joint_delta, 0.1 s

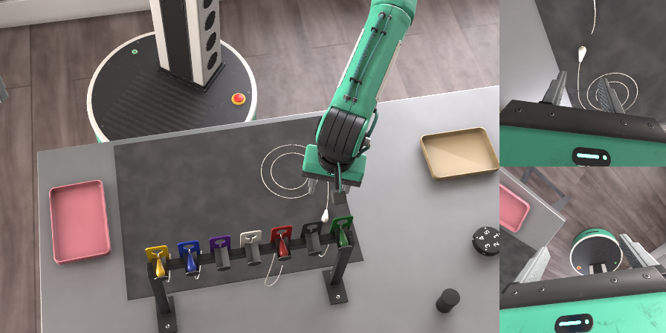R joints 93 10 -82 77 -89 99 -112, 625 37 216, 0 0 -100, 0 -100 0, 110. L joints 82 93 -91 89 90 -80 12, 435 703 73, 0 0 -100, 29 -96 0, 50. Torso joints 639. Camera 1053 848 1225, -44 -23 -87, -48 88 1

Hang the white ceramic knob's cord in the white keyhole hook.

L478498485494502537493500
